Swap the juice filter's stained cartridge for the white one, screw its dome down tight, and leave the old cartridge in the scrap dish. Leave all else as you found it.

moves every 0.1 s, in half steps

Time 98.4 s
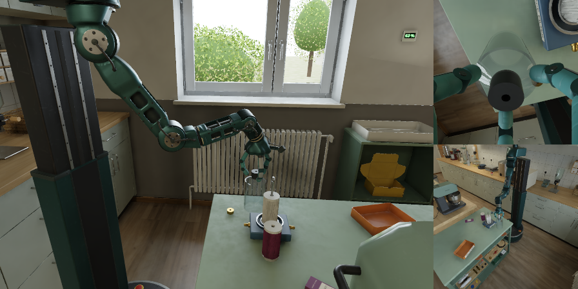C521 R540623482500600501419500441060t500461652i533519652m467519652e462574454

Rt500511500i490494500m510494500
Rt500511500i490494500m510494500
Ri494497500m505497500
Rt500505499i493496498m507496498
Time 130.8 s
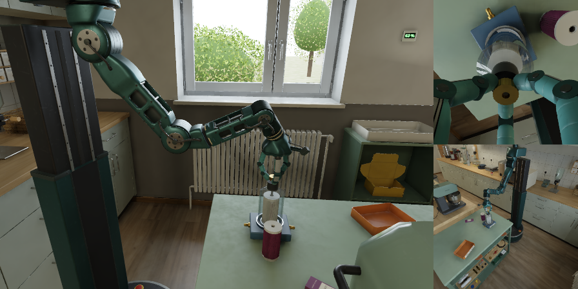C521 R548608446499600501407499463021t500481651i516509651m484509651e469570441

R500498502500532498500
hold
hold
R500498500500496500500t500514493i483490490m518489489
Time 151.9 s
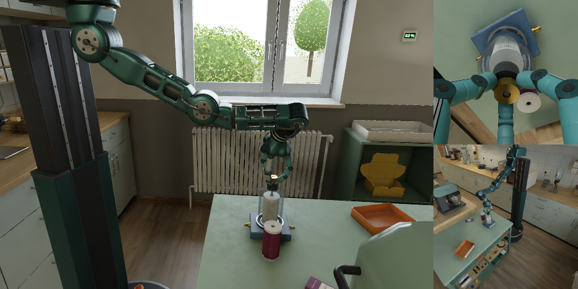C521 R548609446499600500545500411025t500480652i519511652m483510652e491545436

R500502500500508500500t500505498i491495497m508495496
R502502500500550498500t500506498m508495496
R500502498500596498500t500507498i491494496m509495496
R498502500500620500500t500508497m510494495
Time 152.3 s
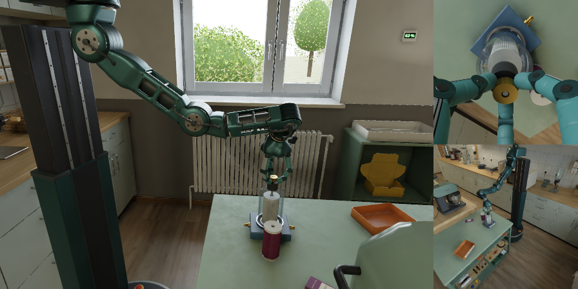C521 R548608446500600499503499400023t500480652i517510652m483510652e485554435

R498502500500626500500t500509496i490494495m511493494
R498502500500628500500t500510496i489493495m512493494
R498502500500628498500i488493494m513492493
R498502500500628498500t500511495i487492493m514491492
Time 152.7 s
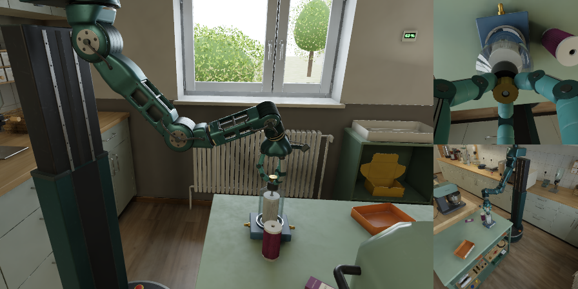C521 R548608446499600500432499427023t500480652i517510652m483510652e472567438

R498502500500620498500t500512495i486491493m515491492
R500502500500578498500t500513494i485491492m515490491
R500502500500532498500t500514494i484490491m516489491
Rt500514493i483489490m518488489
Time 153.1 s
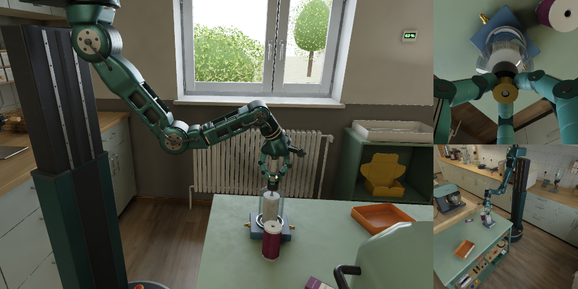C521 R548608446500600501403500475023t500480652i517510652m483510652e468571442

R500502500500502500500t500515493i482489490m519488489
Rt500516492i481488489m520487488
Rt500517492i480488488m521486487
Rt500513494i484490491m516489490
R500502500500500500500t500504498i494497497m506496497
R500502500500496500500t500499500i501500500m499500500
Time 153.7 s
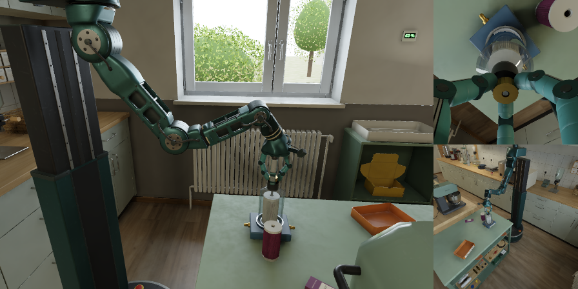C521 R548608446500600501403500475023t500480652i517510652m483510652e468570442

R500502500500492500500t500499500i501501500m499501500
R498502500500482500500t500498500i502501500m498501500
R498502500500444500500t500498500i502501500m498501500
R498502500500404500500t500498500i502501500m498501500
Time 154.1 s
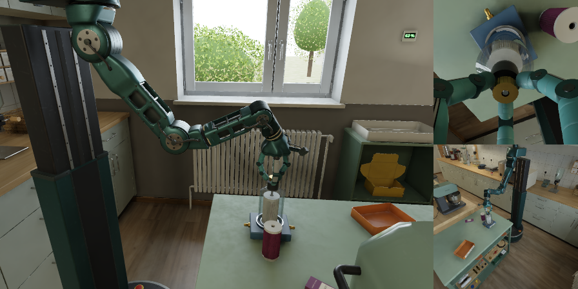C521 R548609446499600500414499449028t500477652i520511652m481511652e469570441

R500502498500384500500i502501500
R502502498502380500500t500499500
R504500498502378500500t500499500
R502500500502378500500
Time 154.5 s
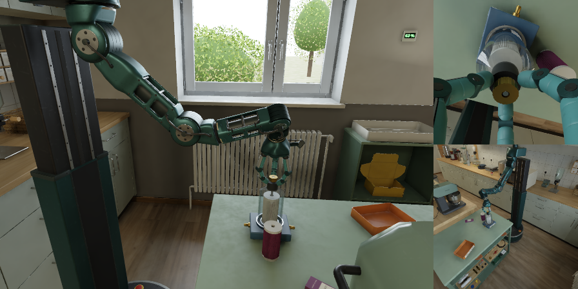C521 R548609446500600500472500404031t500476652i521512652m480512652e478562436

R502500500500380500500
R502498500500388500500
R500498500500428500500i499500500
R498498502502470502500t500501500
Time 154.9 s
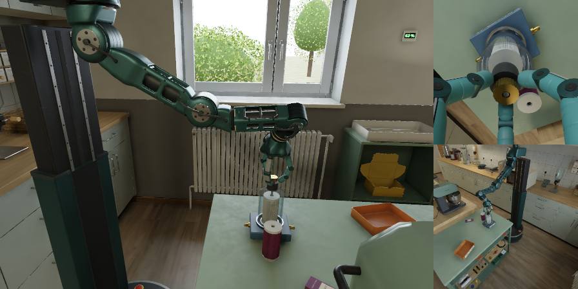C521 R548609446500600500545500411032t500475652i521512652m480512652e490547436

R498500500m499501500
R500498500500500500500
hold
hold
Rt500502500i499499500m502499500
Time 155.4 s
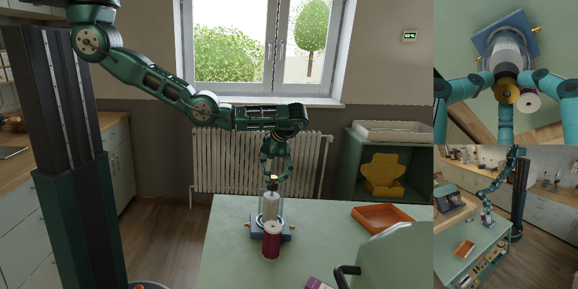C521 R548609446500600500546500411032t500476652i521512652m479512652e490546436

Rt500504500i497498500m504498500
hold
Rt500503500i499500500m504498500
Rt500504498i494496497m507496497
Ri493496497
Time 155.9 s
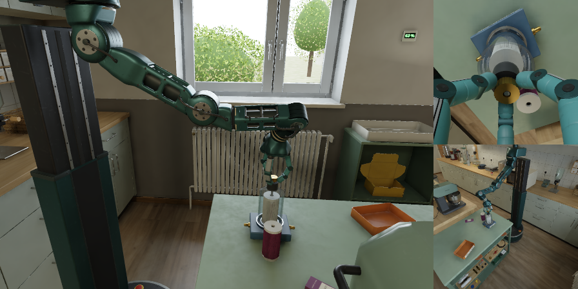C521 R548609446500600500545500411025t500480652i519511652m482510652e490546436

R500502500500508500500t500506498i491495496m508495496
R502502500500550500500t500506498i490494496m508495496
R500502498500596500500t500507498i489494496m509495496
R500502498500622500500t500508497i489494495m511494495
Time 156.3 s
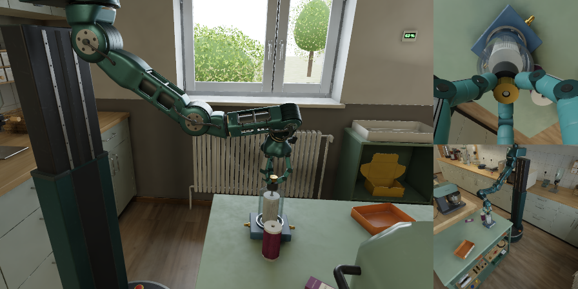C521 R548608446499600500503500400023t500480652i518510652m483510652e485553435

R498504500500628500500t500509496i488493494m512493494
R498504500500628500500t500510496i487492494m512493494
R498504500500628498500t500511495i486492493m514492493
R498504498500628500500i485491492m514491492
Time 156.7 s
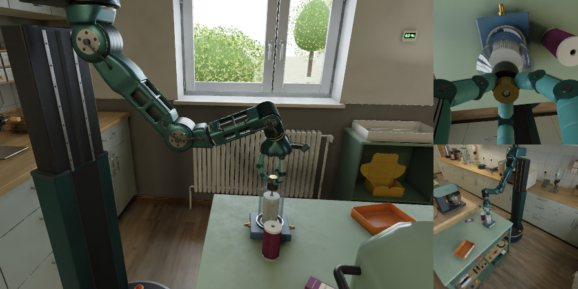C521 R548608446499600500424500435023t500480652i518510652m483510652e472567438

R498504498500620500500t500512494i484490491m515491491
R500502500500578498500t500514494i483490491m516490491
R498502500498532498500t500514493i482489490m517490490
Rt500515493i481489489m519489489
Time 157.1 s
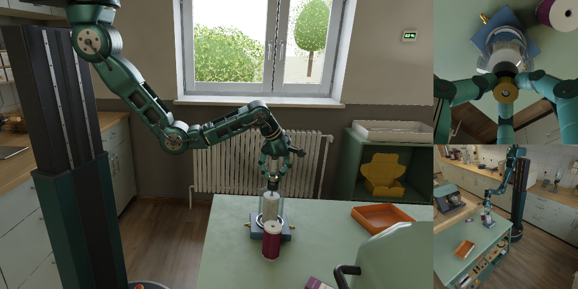C521 R548608446500600501403500475023t500480652i518510652m483510652e468571442

Ri480488489m519488489
Rt500512495i485491492m515491492
R498502498500500500500t500504499i495497498m505497498
R498502498500498500500t500499500i501500500m499500500
R498504498500492500500t500499500i501501500m499501500
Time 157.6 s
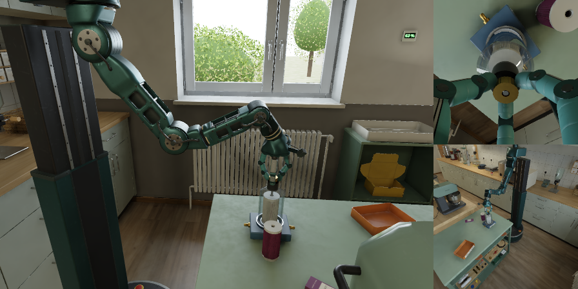C521 R548608446500600501403500474025t500479652i519511652m483510652e468571442

R500504498500480500500t500498500i502501500m498501500
R498504500500444502500t500498500i502501500m498501500
R498502500500404502500m498501500
R500502498500384500500t500499500m498501500
